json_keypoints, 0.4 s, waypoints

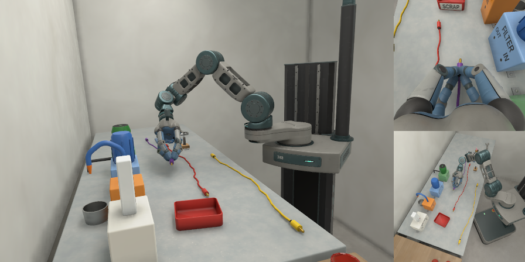R 456 -340 74, 48 49 -73, 15 -86 -48, 5, tips 0 -9 158, 10 0 159, 0 15 156, -17 0 156. Base. Camera 1236 365 391, -79 -58 -21, -58 81 -6
{"arm": {"points": [399.0, -399.2, 161.7, 454.4, -329.5, 80.3, 458.1, -350.9, 68.2], "thumb": [0.0, -9.1, 158.3], "index": [10.5, 0.0, 158.5], "middle": [0.0, 14.8, 156.4], "ring": [-16.5, 0.0, 155.5]}, "base": [0.0, 0.0, 0.000]}

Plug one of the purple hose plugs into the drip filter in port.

{"arm": {"points": [397.0, -389.0, 161.0, 459.3, -326.4, 79.2, 460.7, -343.7, 69.4], "thumb": [0.0, -1.8, 154.8], "index": [0.5, 0.0, 153.2], "middle": [0.0, 9.3, 153.7], "ring": [-12.8, 0.0, 153.8]}, "base": [0.1, 0.0, 0.001]}
